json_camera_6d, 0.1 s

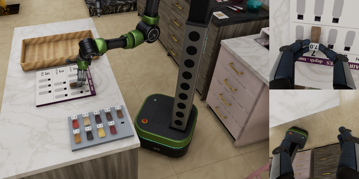R -275 -606 1803, -2 74 67, -10 -66 74, 126, tips 0 -75 146, 12 74 147, -12 74 147. L -293 -45 1251, -25 83 50, -31 -56 77, 21, tips 0 19 144, 12 -19 146, -12 -19 146. Base. Camera 845, 0 -75 -67
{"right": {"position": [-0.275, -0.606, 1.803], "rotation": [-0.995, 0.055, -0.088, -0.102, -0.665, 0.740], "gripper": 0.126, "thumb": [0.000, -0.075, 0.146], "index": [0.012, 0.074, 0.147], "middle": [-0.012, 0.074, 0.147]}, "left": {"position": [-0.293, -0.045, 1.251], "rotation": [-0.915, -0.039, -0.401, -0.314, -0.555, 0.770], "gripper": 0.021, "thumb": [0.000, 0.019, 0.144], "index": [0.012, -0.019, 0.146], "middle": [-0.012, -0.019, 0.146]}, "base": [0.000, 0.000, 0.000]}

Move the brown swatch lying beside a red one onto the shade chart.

{"right": {"position": [-0.274, -0.605, 1.803], "rotation": [-0.995, 0.055, -0.089, -0.102, -0.665, 0.740], "gripper": 0.126, "thumb": [0.000, -0.075, 0.146], "index": [0.012, 0.074, 0.147], "middle": [-0.012, 0.074, 0.147]}, "left": {"position": [-0.294, -0.038, 1.257], "rotation": [-0.915, -0.040, -0.401, -0.314, -0.555, 0.770], "gripper": 0.006, "thumb": [0.000, 0.009, 0.140], "index": [0.012, -0.011, 0.143], "middle": [-0.012, -0.011, 0.143]}, "base": [0.000, 0.000, 0.000]}
